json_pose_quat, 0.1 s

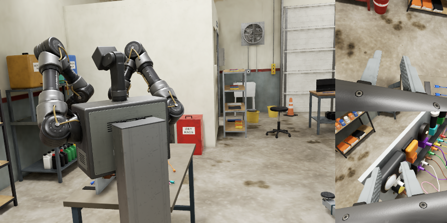R 528 -142 1272, 88 0 -48, 0 -100 0, 33. L 472 206 1268, 58 49 -65, 64 -77 0, 33. Base. Camera -1069 476 1584, 83 -53 -17, -54 -84 -5
{"right": {"position": [0.528, -0.142, 1.272], "rotation": [0.001, 0.859, 0.000, 0.512], "gripper": 0.033}, "left": {"position": [0.472, 0.206, 1.268], "rotation": [0.144, -0.853, -0.310, -0.394], "gripper": 0.033}, "base": [0.000, 0.000, 0.000]}

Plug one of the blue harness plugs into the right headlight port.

{"base": [0.000, 0.000, -0.123]}
